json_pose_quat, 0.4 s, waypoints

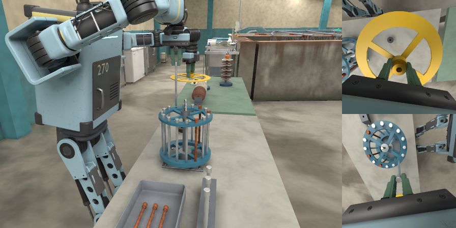R 365 86 427, 0 0 -100, -100 -1 0, 15. L 393 361 325, -1 0 -100, 33 95 0, 37. Base. Camera 560 -950 571, -20 92 -34, 98 20 -1
{"right": {"position": [0.365, 0.086, 0.427], "rotation": [0.001, -0.711, 0.703, 0.002], "gripper": 0.015}, "left": {"position": [0.393, 0.361, 0.325], "rotation": [0.007, -0.165, -0.986, 0.000], "gripper": 0.037}, "base": [0.000, 0.000, 0.000]}

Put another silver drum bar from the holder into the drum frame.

{"right": {"position": [0.364, 0.085, 0.288], "rotation": [0.002, -0.711, 0.703, 0.003], "gripper": 0.000}, "left": {"position": [0.393, 0.361, 0.327], "gripper": 0.028}}
